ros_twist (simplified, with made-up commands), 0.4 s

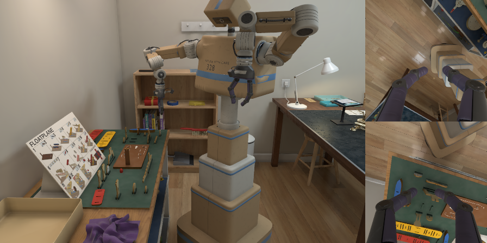R 215 -369 185, 0 0 -100, 49 87 0, 33, tips 0 -25 146, 0 25 147. L 347 321 393, 0 0 -100, 0 -100 0, 28, tips 0 40 146, 0 -4 147. Base. Camera 1255 945 667, -65 -69 -31, -73 68 -1

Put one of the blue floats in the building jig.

right_twist: {linear: {x: 0.000, y: 0.000, z: 0.000}, angular: {x: 0.00, y: 0.00, z: 0.00}}
right_gripper: {position: 0.034}
right_thumb: {thumb_x: 0.000, thumb_y: 0.000, thumb_z: 0.000}
right_index: {index_x: 0.000, index_y: 0.000, index_z: 0.000}
left_twist: {linear: {x: 0.001, y: 0.001, z: 0.000}, angular: {x: 0.00, y: 0.00, z: 0.00}}
left_gripper: {position: 0.021}
left_thumb: {thumb_x: 0.000, thumb_y: -0.017, thumb_z: 0.000}
left_index: {index_x: 0.000, index_y: 0.000, index_z: 0.000}
cmd_vel: {linear: {x: 0.052, y: -0.049}, angular: {z: 0.481}}
